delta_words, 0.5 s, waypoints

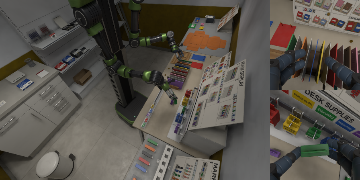R 202 761 538, 58 71 -39, -8 -44 -90, 44, tips 0 -31 145, 12 30 146, -12 30 147. L 370 781 1016, 60 77 -24, -37 0 -93, 36, tips 0 27 145, 12 -26 147, -12 -26 147. Base. Camera 996, -9 77 63, 99 12 0

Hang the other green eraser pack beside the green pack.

R right 7 down 81 near 10 tipaway 25 cw 24 tipleft 3 close 14t500516496i500487497m500487497 L right 0 open 1t500500500i500500500m500500500 B500500500
